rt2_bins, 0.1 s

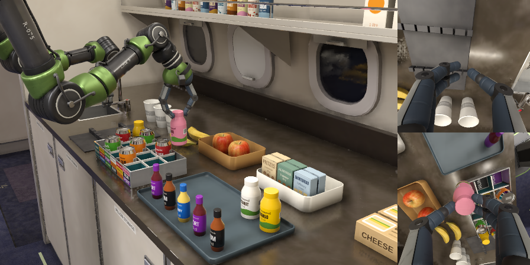R 588 -174 212, -1 0 -100, -91 40 1, 27, tips 0 -22 144, 12 22 146, -12 22 146. L 637 374 127, 0 0 -100, 16 99 0, 12, tips 0 15 145, 12 -14 147, -12 -14 146. Base. Camera -192 -1174 579, 62 72 -32, 76 -65 -1

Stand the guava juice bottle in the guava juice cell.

0 128 132 130 129 129 128 232 128 128 128 128 128 128 128 128 128 128 128 128 128 128 128 231 128 128 128 128 128 128 128 128 128 128 128 128
